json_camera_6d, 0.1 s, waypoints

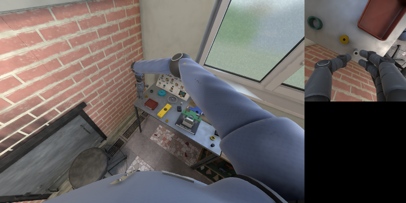R -119 -67 1134, -1 63 77, -18 76 -62, 20, tips 0 -22 177, 15 21 178, -15 20 178. Base. Head 2 50. Camera 1671, 0 -64 -77
{"arm": {"position": [-0.119, -0.067, 1.134], "rotation": [0.984, 0.142, -0.108, -0.178, 0.762, -0.623], "gripper": 0.020, "thumb": [0.000, -0.022, 0.177], "index": [0.015, 0.021, 0.178], "middle": [-0.015, 0.020, 0.178]}, "base": [0.000, 0.000, 0.000], "head": [0.036, 0.873]}

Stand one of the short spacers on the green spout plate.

{"arm": {"position": [-0.112, -0.065, 1.139], "rotation": [0.984, 0.141, -0.109, -0.178, 0.761, -0.623], "gripper": 0.020, "thumb": [0.000, -0.021, 0.177], "index": [0.015, 0.021, 0.178], "middle": [-0.015, 0.021, 0.178]}, "base": [0.000, 0.000, 0.000], "head": [0.040, 0.873]}
